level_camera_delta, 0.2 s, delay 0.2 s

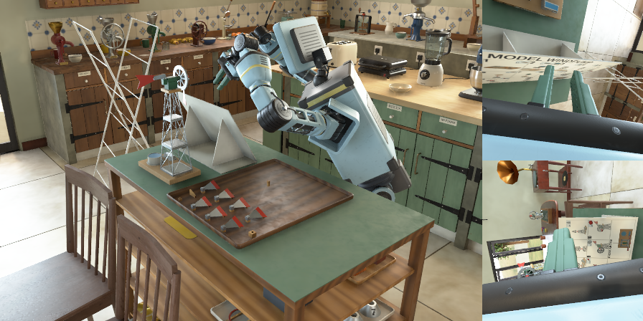R -75 427 2285, -86 40 -33, 23 86 45, 0. L -93 459 1839, -53 80 28, -48 -56 68, 24. Base. Camera 1692, 0 40 92, 100 1 0

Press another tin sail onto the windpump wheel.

R500500500 L504551389493501492500 B500500500
